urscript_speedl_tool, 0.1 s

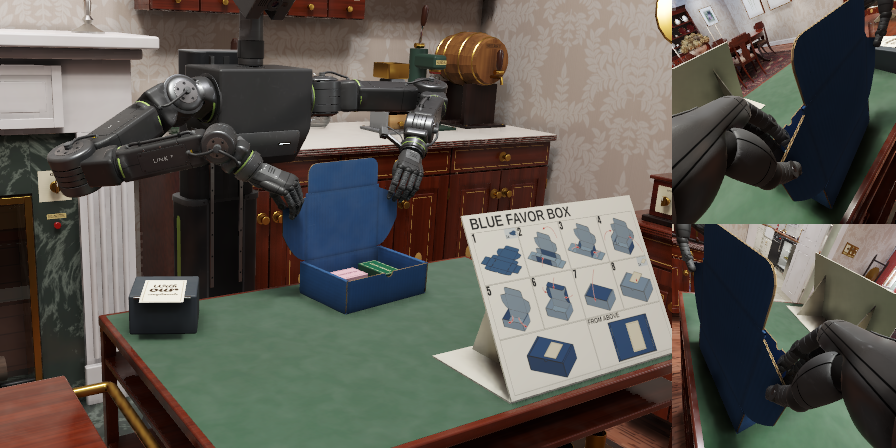R -77 369 1500, 26 91 33, 95 -18 -24, 5, tips 13 30 105, 17 51 106, 3 45 106, -11 47 102, -23 53 92. L 142 370 1681, -36 91 -19, -6 18 98, 8, tips 12 -30 104, 17 -54 106, 3 -47 105, -11 -48 102, -23 -50 92. Base. Camera 556, 1 26 97, 100 -4 0

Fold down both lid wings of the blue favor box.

speedl(in_tool([-0.017, 0.040, 0.010, 0.08, 0.01, -0.37]), a=5) # right
rq_move(255) # right
set_thumb([0.011, 0.102, -0.039]) # right
set_index([0.000, -0.070, -0.021]) # right
set_middle([0.000, -0.029, -0.010]) # right
set_ring([0.000, 0.000, 0.000]) # right
set_little([0.000, -0.027, 0.000]) # right
speedl(in_tool([-0.025, -0.037, -0.005, -0.10, 0.04, 0.43]), a=5) # left
rq_move(249) # left
set_thumb([-0.002, -0.026, 0.004]) # left
set_index([0.000, 0.000, 0.000]) # left
set_middle([0.000, 0.016, 0.000]) # left
set_ring([0.000, 0.016, 0.000]) # left
set_little([0.000, 0.016, 0.000]) # left
set_base([0.000, 0.000, 0.00])
